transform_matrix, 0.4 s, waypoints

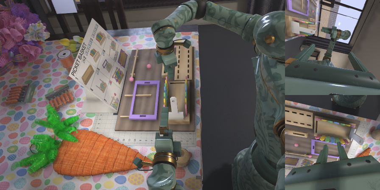R 504 -158 213, -1 0 -100, -40 92 0, 30. L 484 160 304, 0 -100 0, 1 0 100, 110. Base. Camera 390 654 1011, 20 -64 -74, -98 -11 -16
right matrix: -0.915 -0.403 -0.007 0.504 -0.403 0.915 -0.001 -0.158 0.007 0.002 -1.000 0.213; gripper: 0.030
left matrix: 1.000 0.014 -0.004 0.484 -0.004 -0.001 -1.000 0.160 -0.014 1.000 -0.001 0.304; gripper: 0.110
base: 0.000 0.000 0.000

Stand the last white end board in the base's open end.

right matrix: -0.649 -0.760 -0.002 0.523 -0.760 0.649 -0.003 -0.278 0.004 0.000 -1.000 0.214
left matrix: 1.000 0.013 -0.004 0.484 -0.004 -0.001 -1.000 0.160 -0.013 1.000 -0.001 0.304
